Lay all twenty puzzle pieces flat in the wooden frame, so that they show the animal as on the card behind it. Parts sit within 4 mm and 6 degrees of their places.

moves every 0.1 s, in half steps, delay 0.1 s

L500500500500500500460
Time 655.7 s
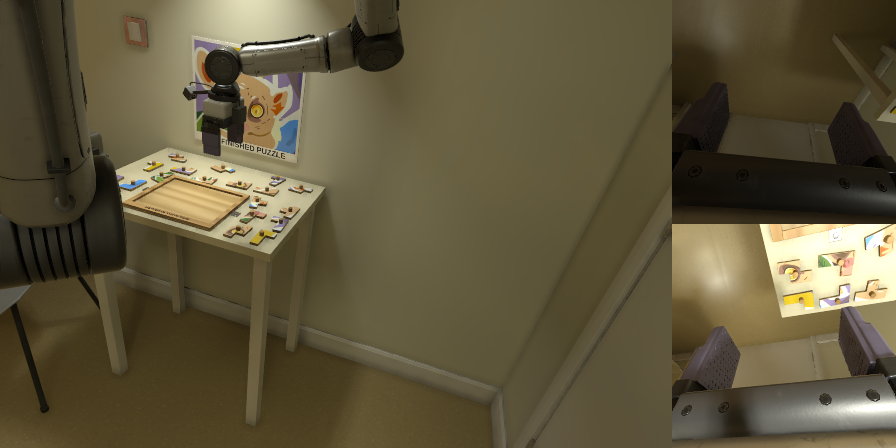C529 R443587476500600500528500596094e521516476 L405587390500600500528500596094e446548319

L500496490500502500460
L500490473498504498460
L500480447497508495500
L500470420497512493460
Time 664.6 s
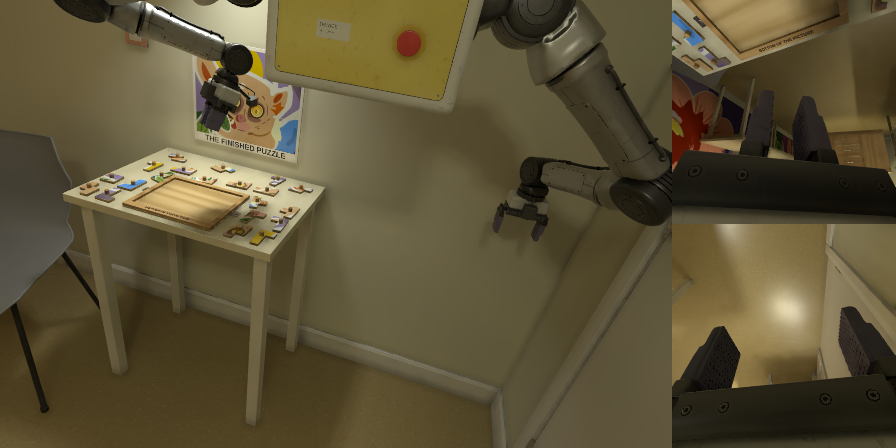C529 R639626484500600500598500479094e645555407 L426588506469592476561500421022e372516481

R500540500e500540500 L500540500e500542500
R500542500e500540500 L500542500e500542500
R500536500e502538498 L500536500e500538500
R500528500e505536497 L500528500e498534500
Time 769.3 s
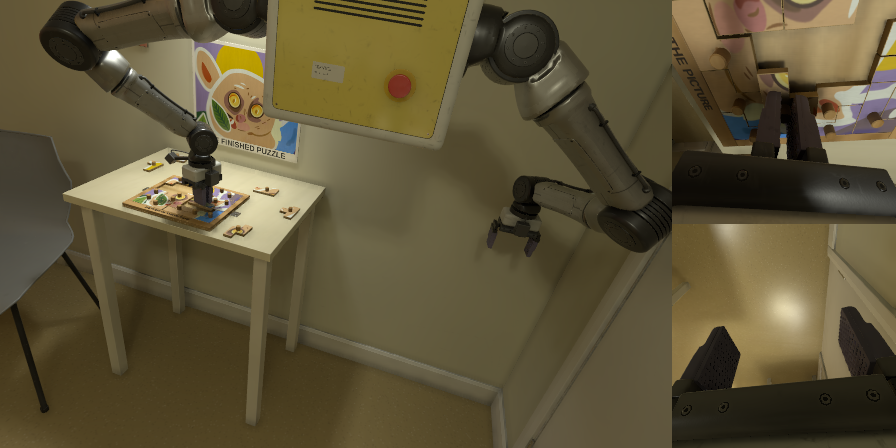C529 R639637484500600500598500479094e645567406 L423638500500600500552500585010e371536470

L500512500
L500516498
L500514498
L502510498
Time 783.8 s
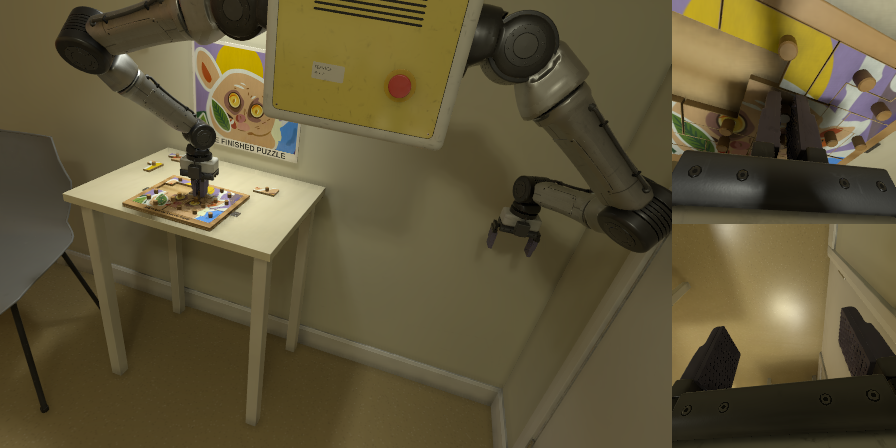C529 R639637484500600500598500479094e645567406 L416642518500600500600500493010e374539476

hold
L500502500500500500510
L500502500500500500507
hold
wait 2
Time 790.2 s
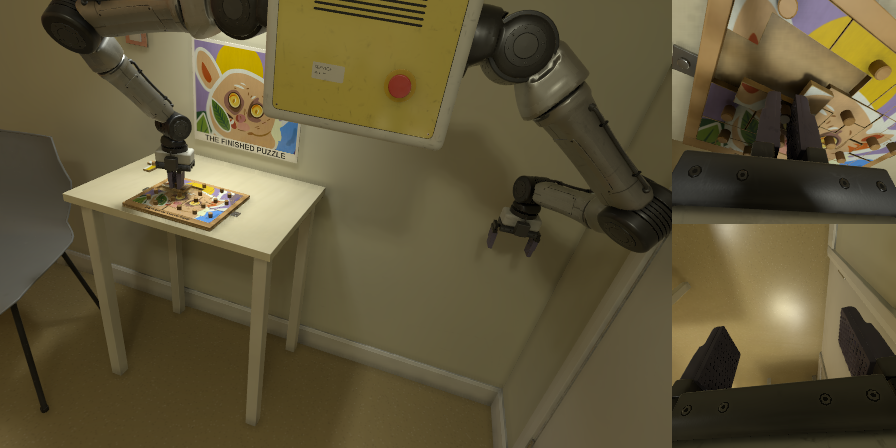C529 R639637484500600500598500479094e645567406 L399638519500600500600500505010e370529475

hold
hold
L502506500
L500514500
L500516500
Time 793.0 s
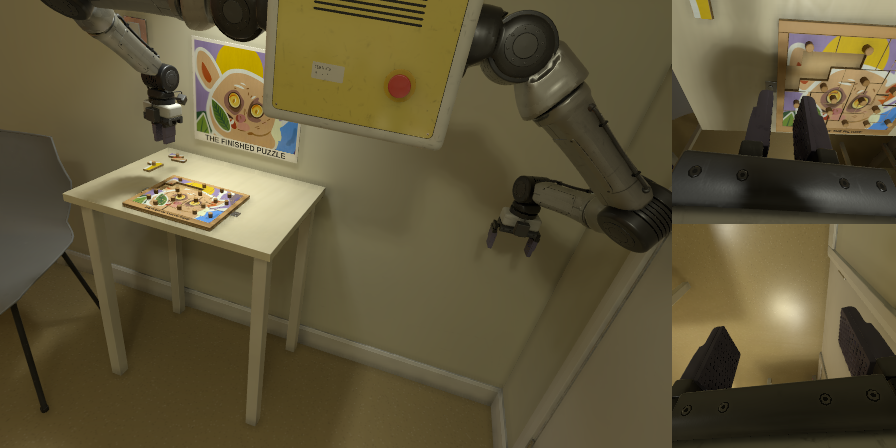C529 R639637484500600500598500479094e645567406 L383605540500600500587500450022e368512475

L443414571500558500500
L445422571500558500500
L447432572502556500500
L455450562502546500500
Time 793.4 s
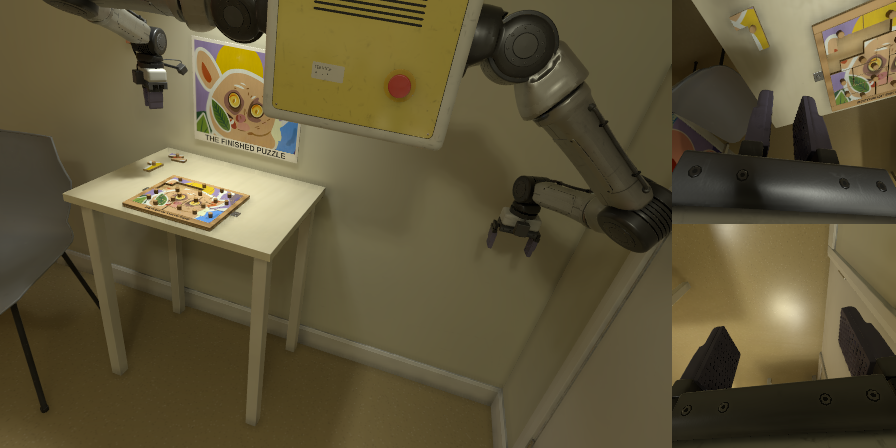C529 R639637484500600500598500479094e645567406 L370587556500600500558499419022e370517479

L470472540500530502500
L485490521500516502500
hold
hold
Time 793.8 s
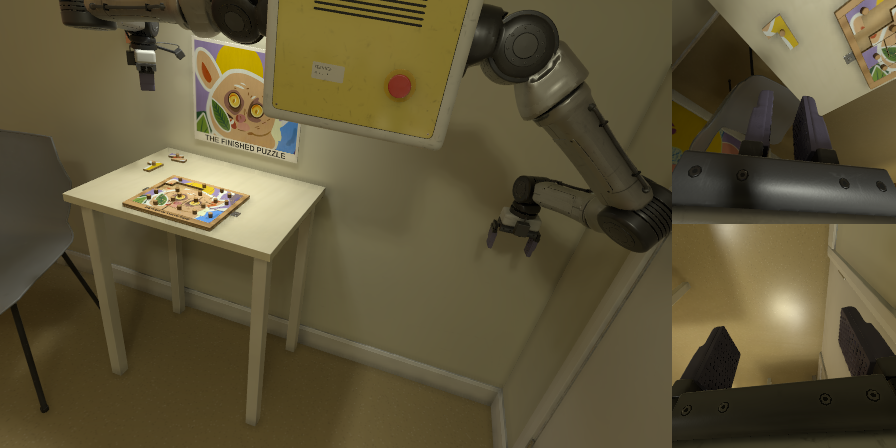C529 R639637484500600500598500479094e645567406 L364581564501600500541499409022e372522483

hold
R500502500 L500502500500502500500
R500510500e500508500 L500510500e500506500
R500520500e500520500 L500520500500500500500e500518500
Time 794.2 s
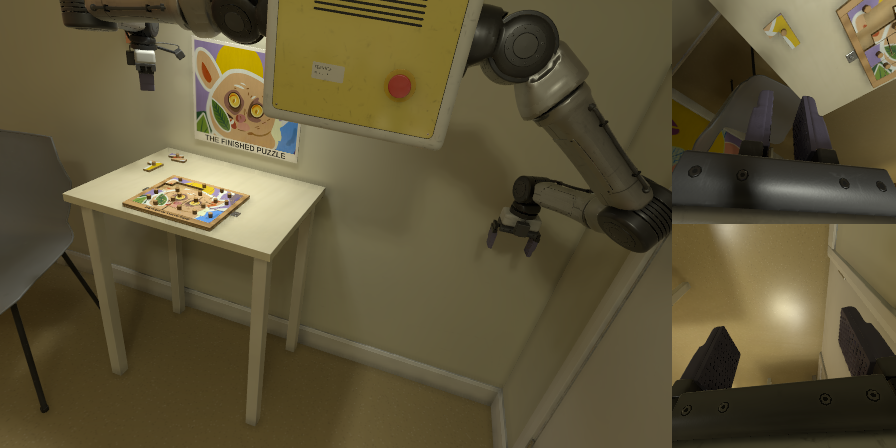C529 R639637484500600500598500479094e645567406 L364582564500600500540500408022e372522483

R500530500e500532500 L500530500e500530500
R500538500e500538500 L500538500e500536500
R500546500e498542500 L500546500e500542500
R500548500e498544502 L500548500e500544500
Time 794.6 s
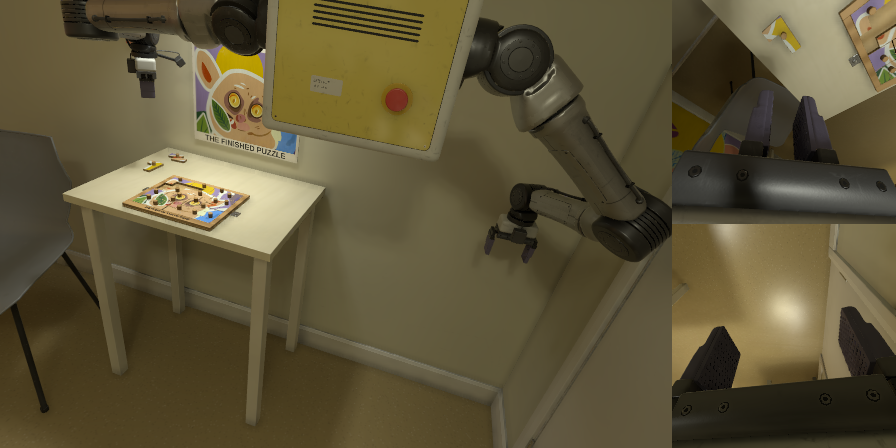C529 R639644484500600500598500479094e645575407 L364589564500600500540500408022e372530484

R500548500e498544500 L500548500e500544500
R500542500e500542500 L500542500e500542500
R500540500e500540498 L500542500e500540500
R500540500e500540500 L500542500e500540500
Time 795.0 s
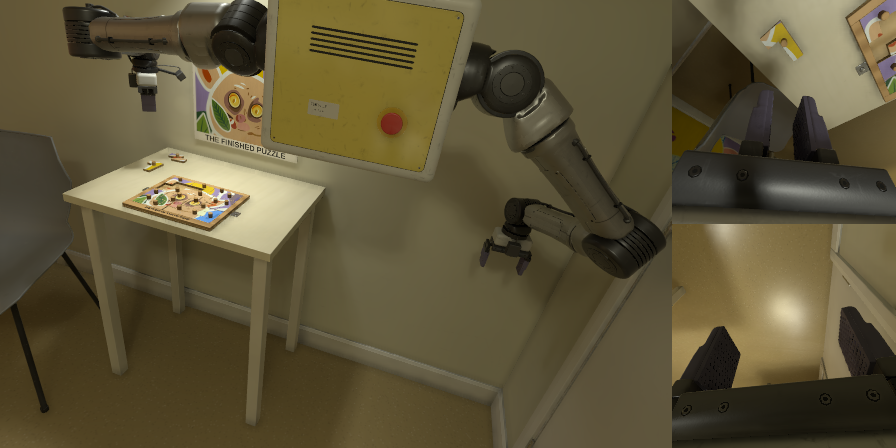C529 R639654484500600500598500479094e645585407 L364599564500600500540500408022e372540484

R500540500e500540500 L500538500e500540500
R500540500e500540500 L500540500e500540500
R500538500e500540498 L500540500e500540500
R500540500e500540500 L500542500e500542500
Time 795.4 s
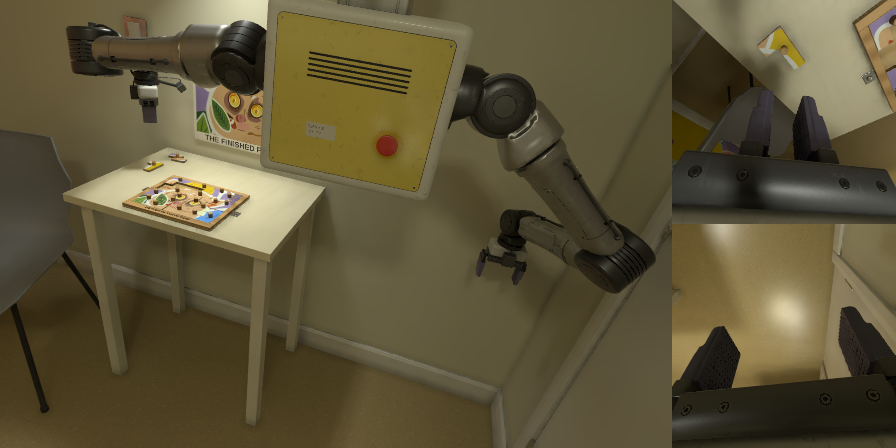C529 R639663484500600500598500479094e644594407 L364608564500600500540500408022e372548484

R500540500e500538500 L500538500e500540498
R500538500e500538500 L500536500e500536500
R500538500e500538498 L500538500e500538500
R500540500e500540500 L500540500e500540500
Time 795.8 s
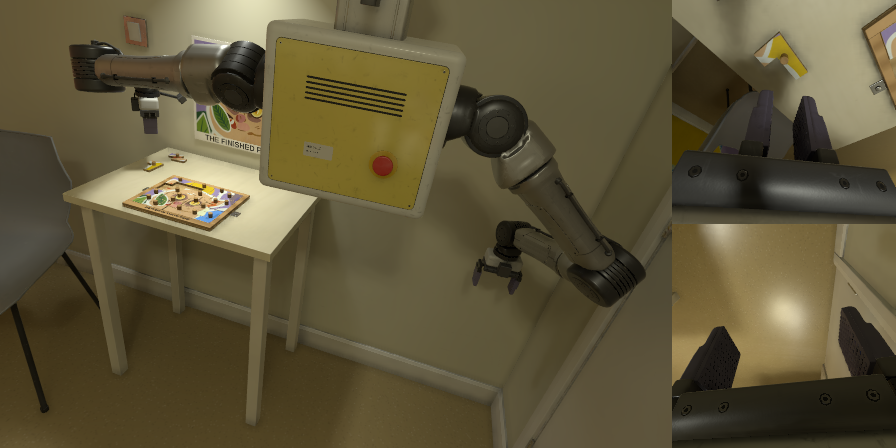C529 R639672484500600500598500479094e644602407 L364617564500600500540500408022e372557484

R500540500e500540500 L500540498e500540500
R500538500e500538500 L500538500e500538500
R500534500e502536498 L500536500e500536500
R500538500e502538498 L500538500e500538500
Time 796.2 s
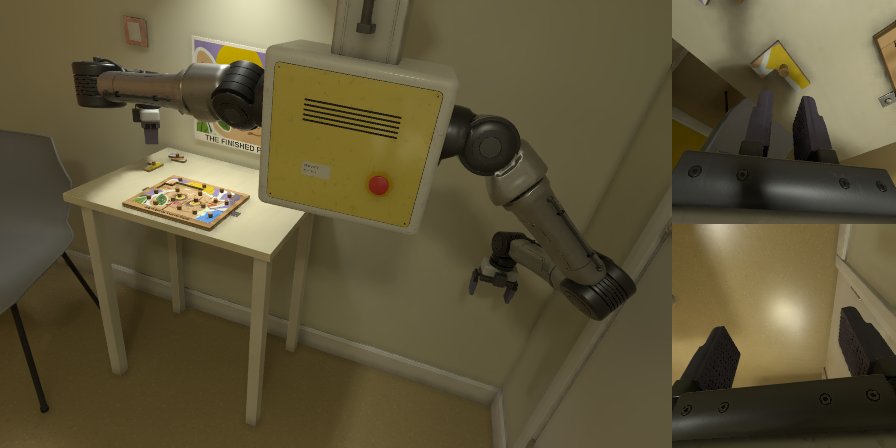C529 R639681484500600500598500479094e645611407 L364625564500600500540500408022e372565484

R500540500e500542500 L500540500e500542500
R500540500e500542500 L500540500e500542500
R500534500e502538498 L500534500e498538498
R500524500e504528499 L500524500e498530498
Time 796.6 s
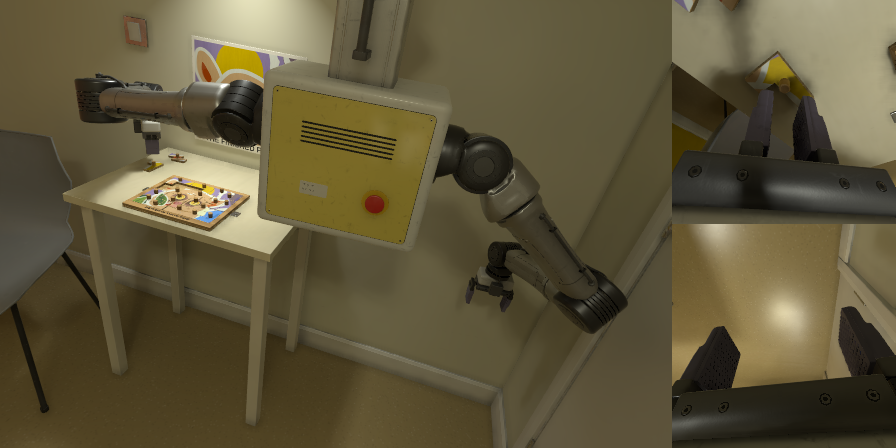C529 R639689484500600500598500479094e645619406 L364634564500600500540500408022e372574484

R500512500e502516498 L500512500e498516500
hold
R500502500
hold
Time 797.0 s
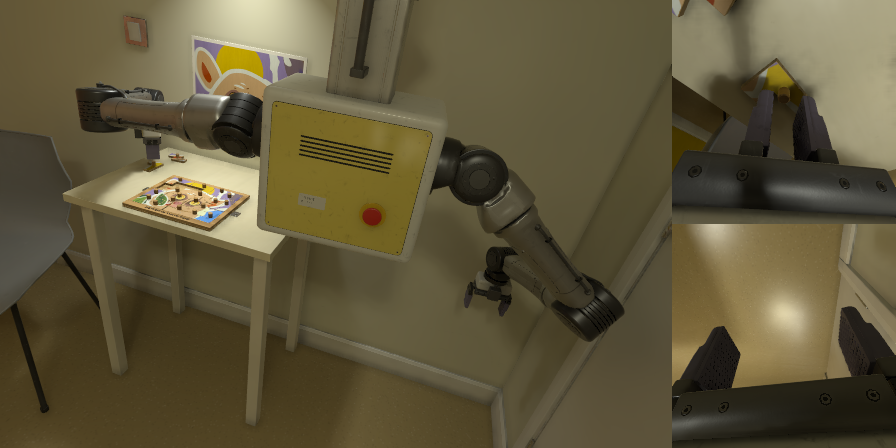C529 R639691484500600500598500479094e645621406 L364636564500600500540500408022e372576483

hold
hold
L500520500
L500536500
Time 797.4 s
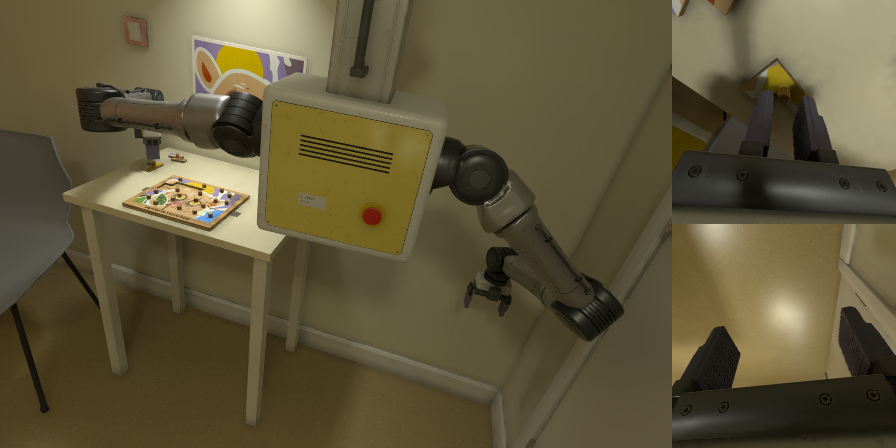C529 R639691484500600500598500479094e645621406 L364638564500600500540500408022e372577484

L502534498
L502524498500500500478
L500512500
hold
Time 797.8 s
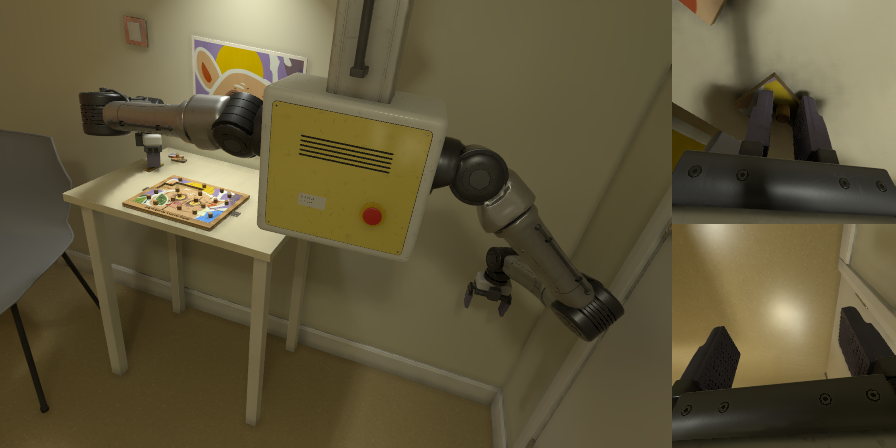C529 R639691484500600500598500479094e645621406 L365643563500600500540500408022e373579484

hold
L500500500
hold
L500498500
L500486500
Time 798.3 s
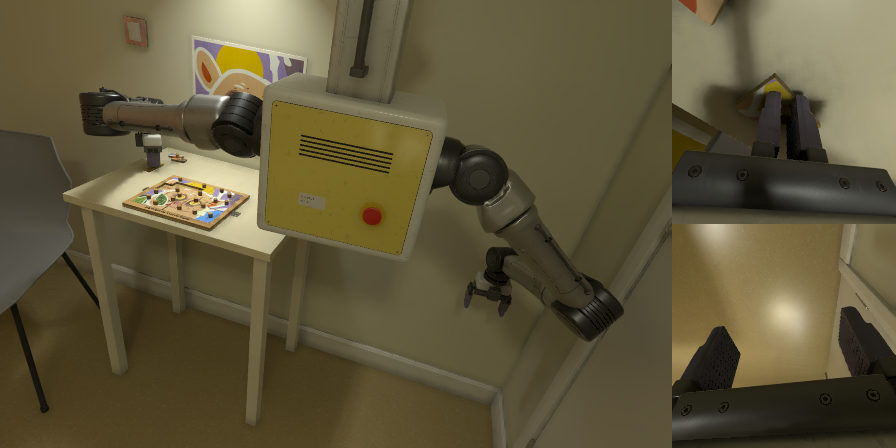C529 R639691484500600500598500479094e645621406 L365643563500600500540500408010e373579484

L500468498500498500500
L510456490500488500500
L523452481500472500500
L541466464500452500500
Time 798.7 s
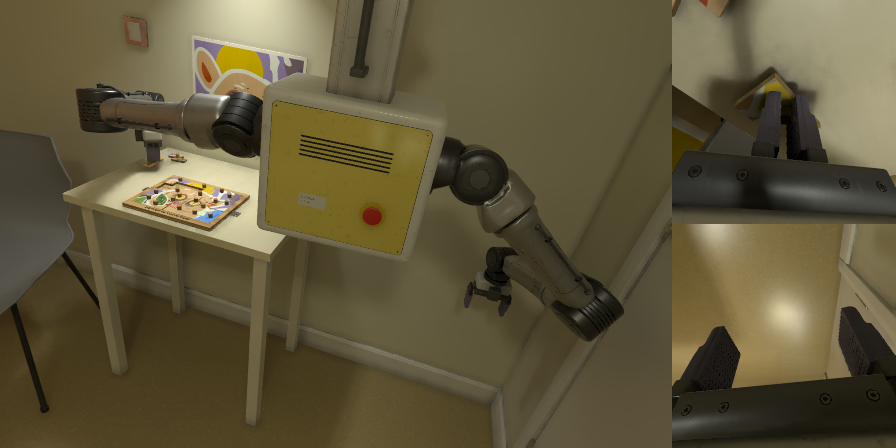C529 R639691484500600500598500479094e645621406 L366636562500600500546500411010e371573481

L557484449500436500500
L565496441500428500500
L565498441500426498500
L564500443498424498500
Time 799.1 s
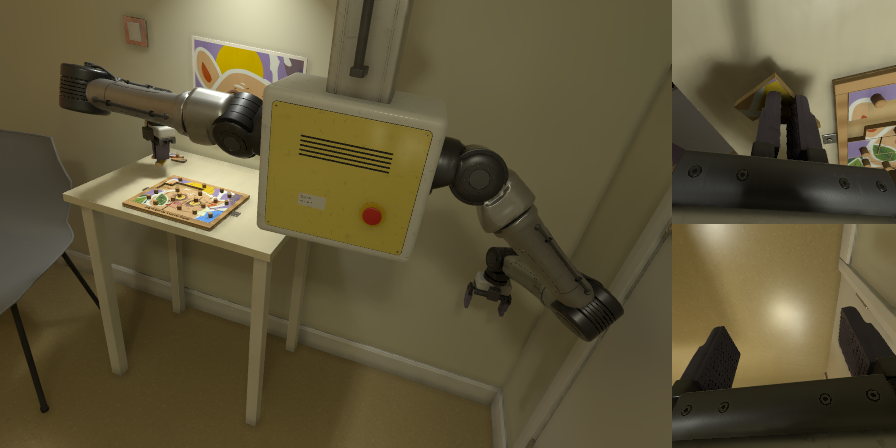C529 R639691484500600500598500479094e645621406 L378632551499600501582501443010e368559473

L564502443498424498500
L564502443500426498500
L564502443500426498500
L564504443498426498500
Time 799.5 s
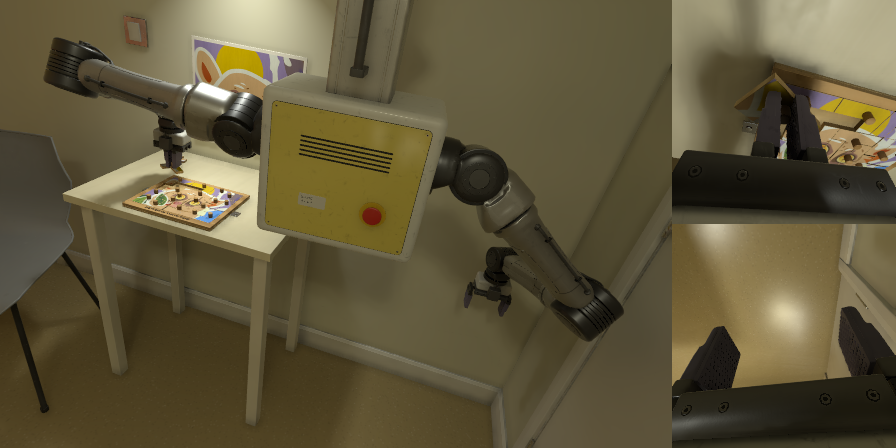C529 R639691484500600500598500479094e645621406 L392632539499600501600501496010e368549469

L560506446498430500500
L544510461500448500500
L528514478500468498500
L512520491500484498500
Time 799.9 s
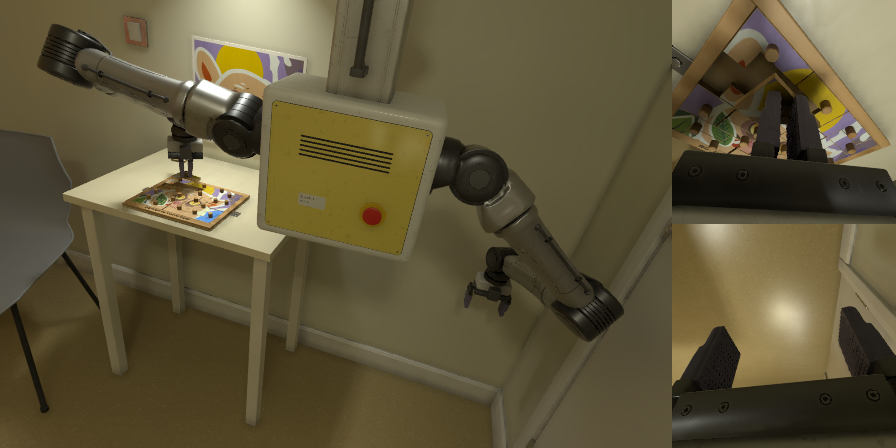C529 R639691484500600500598500479094e645621406 L403634529500600500592500539010e368547468

L503524497
L500520500
L500512500
hold
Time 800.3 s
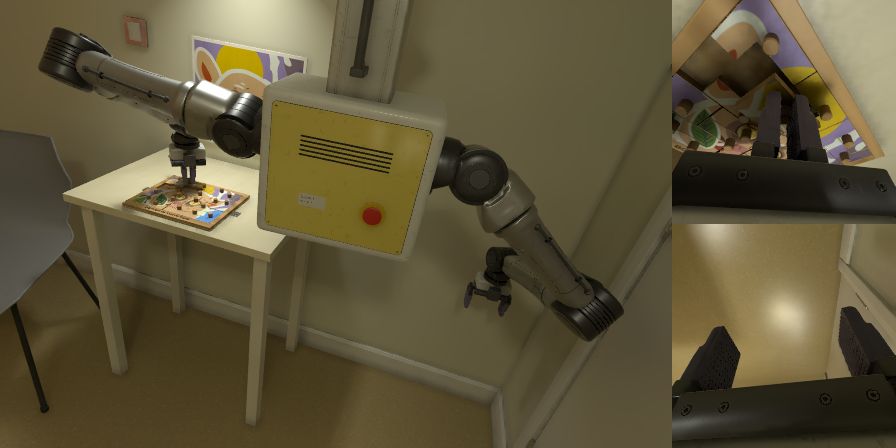C529 R639691484500600500598500479094e645621406 L404638528500600500590500543010e368549469

hold
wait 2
L498502500
L498506500
L500508500
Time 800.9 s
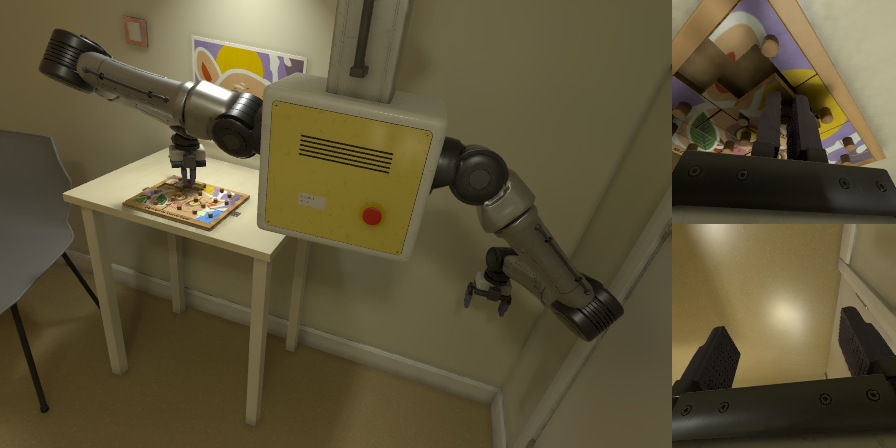C529 R639691484500600500598500479094e645621406 L404639528500600500590500543010e368549469

L502512500
L500514500500502500500
L502510500
L504506499
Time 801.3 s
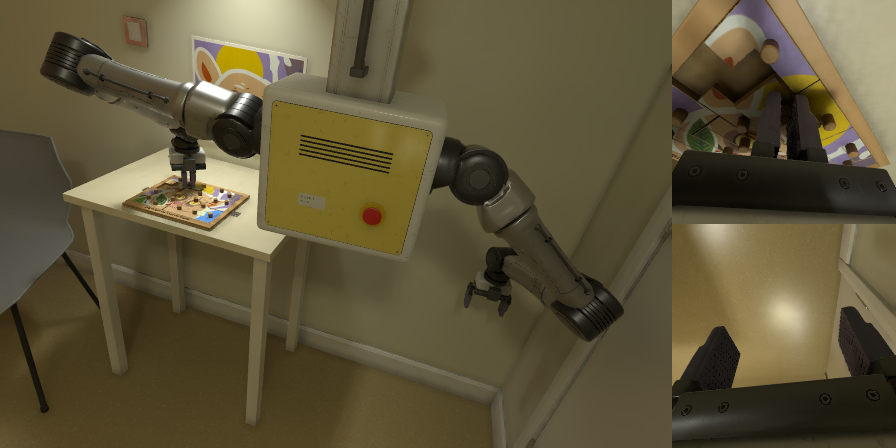C529 R639691484500600500598500479094e645621406 L404641528500600500591500542010e368551470

hold
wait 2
L500500500500500500510
L500500500500500500507
hold
